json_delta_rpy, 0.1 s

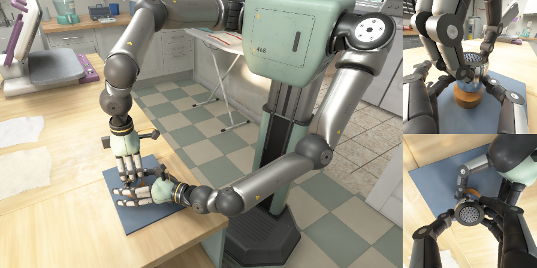R 655 -146 99, -1 0 -100, 47 88 0, 53, tips 0 -36 145, 23 26 146, 0 34 146, -23 25 147. L 652 -140 58, 30 -95 -11, -95 -30 -1, 43, tips 0 31 145, 23 -77 145, 0 -30 146, -23 -79 144. Base. Camera 911 363 619, -60 -54 -59, -67 74 1

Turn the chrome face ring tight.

{"right": {"position": {"x": -0.3, "y": -0.8, "z": 0.0}, "rotation": {"roll": -0.1, "pitch": -0.2, "yaw": -11.4}, "grip": 0.30}, "left": {"grip": 0.23}}
